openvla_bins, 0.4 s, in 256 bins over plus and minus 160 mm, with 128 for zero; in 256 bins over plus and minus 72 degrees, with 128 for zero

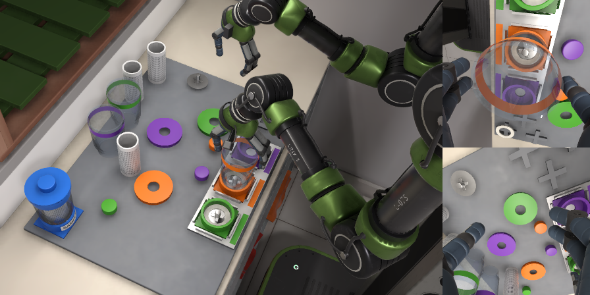R 30 -226 1294, -9 59 80, 75 57 -34, 72, tips 0 -45 145, 12 44 146, -12 44 147. L 46 14 1195, 7 64 77, -91 -27 31, 100, tips 0 59 145, 12 -59 147, -12 -58 147. Base. Camera 1918, 9 -59 -80

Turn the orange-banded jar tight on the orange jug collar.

128 128 128 128 128 128 146 128 128 128 128 128 128 128 128 128 127 134 135 138 97 49 230 128 125 129 128 130 128 128 129 128 128 128 128
